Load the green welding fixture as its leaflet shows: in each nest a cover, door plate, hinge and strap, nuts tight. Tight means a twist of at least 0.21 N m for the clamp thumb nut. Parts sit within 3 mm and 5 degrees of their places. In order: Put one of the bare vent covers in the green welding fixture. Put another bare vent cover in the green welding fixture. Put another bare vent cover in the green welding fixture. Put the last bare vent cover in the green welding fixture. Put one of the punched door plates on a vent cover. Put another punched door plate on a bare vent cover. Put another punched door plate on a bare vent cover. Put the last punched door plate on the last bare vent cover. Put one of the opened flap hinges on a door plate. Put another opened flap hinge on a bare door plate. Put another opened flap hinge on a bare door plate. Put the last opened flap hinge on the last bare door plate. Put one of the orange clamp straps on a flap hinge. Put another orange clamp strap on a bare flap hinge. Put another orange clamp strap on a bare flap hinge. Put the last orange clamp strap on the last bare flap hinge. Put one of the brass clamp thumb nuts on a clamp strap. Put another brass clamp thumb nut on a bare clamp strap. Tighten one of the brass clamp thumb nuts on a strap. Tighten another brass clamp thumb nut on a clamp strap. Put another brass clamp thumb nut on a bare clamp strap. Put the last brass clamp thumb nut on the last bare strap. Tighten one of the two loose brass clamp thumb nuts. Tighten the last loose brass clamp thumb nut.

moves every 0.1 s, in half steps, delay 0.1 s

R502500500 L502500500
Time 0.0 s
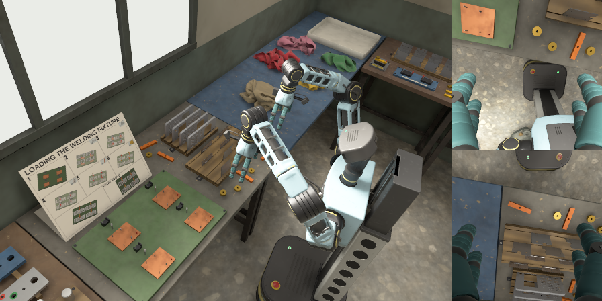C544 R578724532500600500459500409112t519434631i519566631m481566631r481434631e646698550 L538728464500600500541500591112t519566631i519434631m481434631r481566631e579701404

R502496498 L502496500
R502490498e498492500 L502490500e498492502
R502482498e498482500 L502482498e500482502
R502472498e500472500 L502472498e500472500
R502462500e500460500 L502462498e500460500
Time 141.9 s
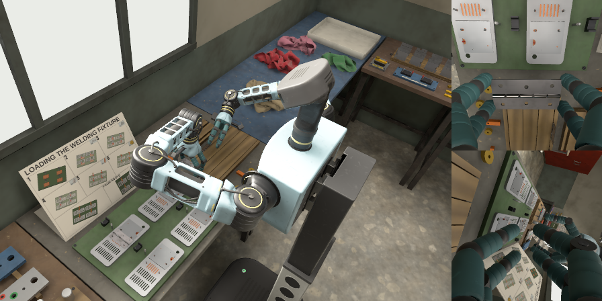C544 R512748512474541413520414453014t519485631i519515631m481515631r481485631e597696547 L487747475502600499418502557076t519546631i519453631m481454631r481546631e465674403

R489528563604426520500 L415566441
R487530563604426520500e440446496 L422576446
R486538560604426520500 L435588455500502502500
R484546558602428519500 L449592465
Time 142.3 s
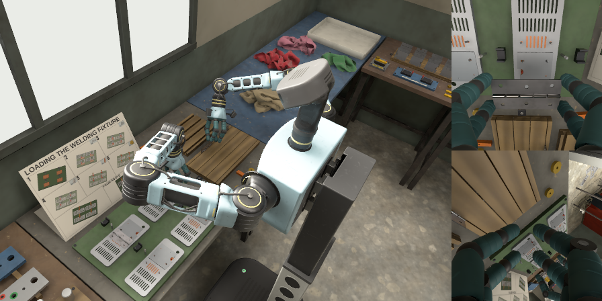C544 R512753523497580440549449429014t519485631i519515631m481515631r481485631e587689547 L473757466501600500418501557076t519546631i519453631m481454631r481546631e463679393

R487562551594434518500 L467588476
R489568539580444518500 L484574487
R492554523555460513500 L495548493
R496532512 L500526498
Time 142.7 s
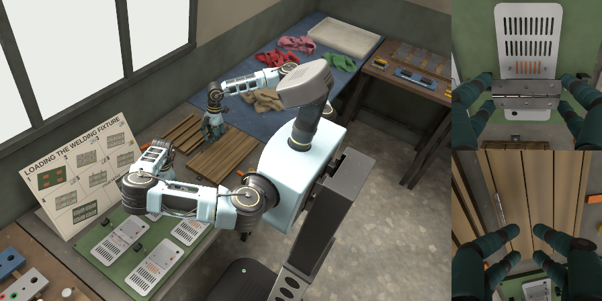C544 R510763532502599486576489436014t519485631i519515631m481515631r481485631e582684546 L466771462501600499418501557076t519546631i519453631m481454631r481546631e463685392

hold
R500504500506496501500
hold
R500500498
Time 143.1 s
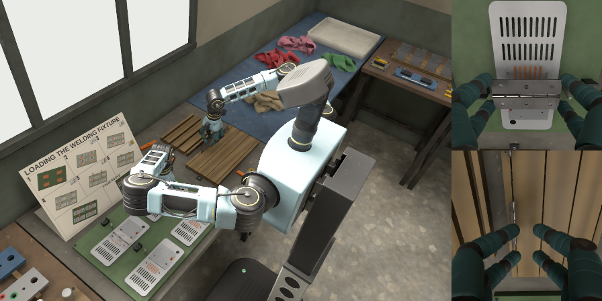C544 R509767534500600499582500443014t519485631i519515631m481515631r481485631e580684546 L466774462501600500418501557076t519546631i519453631m481454631r481546631e463687392

hold
hold
R502500498
R504500499 L502498500
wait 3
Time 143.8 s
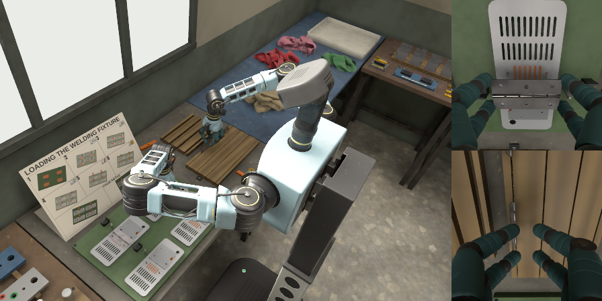C544 R509767534500600500582500443014t519485631i519515631m481515631r481485631e580684546 L466774462501600500418501557076t519546631i519453631m481454631r481546631e463687392

hold
R486510510 L500504498
R473522518 L500512498502500500500
R470540521 L500522498e502506511
R475552518 L500528498
